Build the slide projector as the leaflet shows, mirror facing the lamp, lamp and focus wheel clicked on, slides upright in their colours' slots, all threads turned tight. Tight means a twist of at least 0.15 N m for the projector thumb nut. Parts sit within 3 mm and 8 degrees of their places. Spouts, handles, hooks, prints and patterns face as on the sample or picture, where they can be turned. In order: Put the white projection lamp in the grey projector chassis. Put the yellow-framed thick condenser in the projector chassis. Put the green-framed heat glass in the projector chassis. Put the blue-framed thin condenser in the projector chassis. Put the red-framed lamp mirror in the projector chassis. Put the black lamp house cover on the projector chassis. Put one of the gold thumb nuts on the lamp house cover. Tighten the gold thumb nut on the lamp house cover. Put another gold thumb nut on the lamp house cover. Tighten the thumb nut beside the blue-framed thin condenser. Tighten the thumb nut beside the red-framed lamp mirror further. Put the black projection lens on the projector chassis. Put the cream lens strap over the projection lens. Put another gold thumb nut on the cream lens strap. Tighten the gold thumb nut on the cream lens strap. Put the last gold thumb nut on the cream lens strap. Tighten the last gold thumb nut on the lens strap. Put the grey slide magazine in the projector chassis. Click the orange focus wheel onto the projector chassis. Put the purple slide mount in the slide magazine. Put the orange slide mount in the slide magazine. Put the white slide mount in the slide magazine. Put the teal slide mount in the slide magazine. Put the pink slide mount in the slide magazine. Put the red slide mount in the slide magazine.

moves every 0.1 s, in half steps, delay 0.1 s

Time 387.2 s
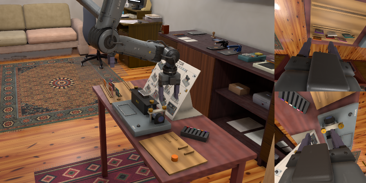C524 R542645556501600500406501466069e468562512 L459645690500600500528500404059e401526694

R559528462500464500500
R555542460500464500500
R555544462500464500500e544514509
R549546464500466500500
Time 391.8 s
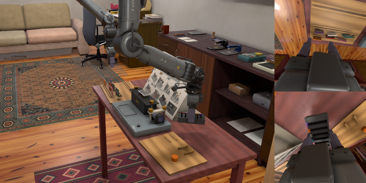C524 R562659540501600499488500401059e487565505 L459645690500600500528500404059e401526694

R445456527499464502500
R442460530499464502500
R439464533500464500500
R434470533500464500500
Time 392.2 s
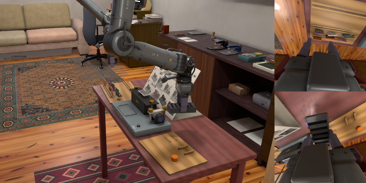C524 R551650545500600500512500401059e481563501 L459645690500600500528500404059e401526694

R434474533500464500500
R435480536500464500500
R436484539500464500500
R437486537499464502500
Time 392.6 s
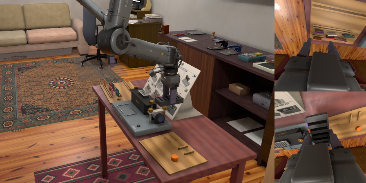C524 R535644554501600499543499410059e480559490 L459645690500600500528500404059e401526694

R438488535501464503500
R440492536502464501500
R440496536500464500500
R444498535500464500500
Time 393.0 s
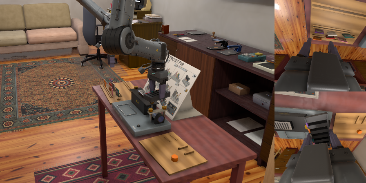C524 R521642562501600500566499425059e487558485 L458645690500600500528500404059e401526694

R447498534500464500500
R448500532500464500500
R449502533502464501500
R453502535501464503500
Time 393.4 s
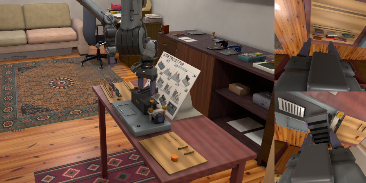C524 R511642568501600499582499443059e495558485 L459645690500600500528500404059e401526694

R455504531499464502500
R457506530500464500500
R460508529500464500500
R464510530500464500500
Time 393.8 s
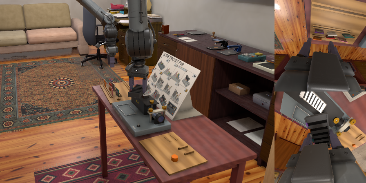C524 R500643576501600500596499471059e504561492 L459645690500600500528500404059e401526694

R464512530500464500500
R467516527500464500500
R470520525499464502500
R475524524501464503500
